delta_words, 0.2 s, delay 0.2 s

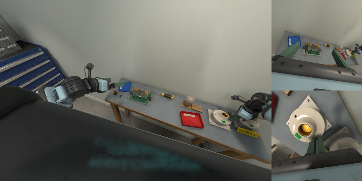R 642 577 255, 0 100 -1, 78 1 62, 8. L -118 360 386, 61 44 66, 79 -27 -55, 110. Base. Camera 641, 0 75 66, 100 0 0

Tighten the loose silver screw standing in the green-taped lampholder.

R left 4 away 1 cw 53 tipright 1 close 8 L right 0 B500500500
